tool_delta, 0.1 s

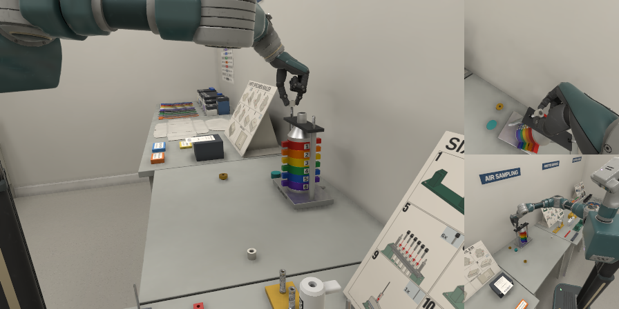R 164 131 866, 0 100 0, 98 0 19, 6, tips 15 32 124, 16 61 125, 7 44 67, -10 41 59, -21 41 54. Base. Camera 388, -2 31 95, 100 5 0

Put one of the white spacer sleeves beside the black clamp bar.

R500500505500500500495t500505499i500496499m500500500r500500500l500500501 B500500500
